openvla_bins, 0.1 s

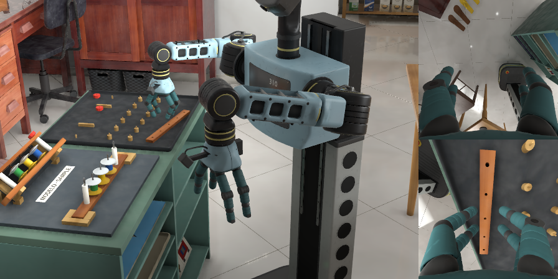R -163 -94 2239, 2 90 43, -93 -14 35, 35, tips 19 -26 131, 19 26 131, -19 26 131, -19 -26 131. L 25 122 1300, 3 90 43, -51 -36 78, 112, tips 19 66 131, 19 -66 131, -19 -66 131, -19 66 131. Base. Camera 947, -2 -90 -43

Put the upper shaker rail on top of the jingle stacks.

129 131 132 128 130 129 82 128 128 128 128 128 128 128 128 128 128 128 128 128 128 128 128 128 128 255 128 128 128 128 128 128 128 128 128 128 128 128 128 128 128
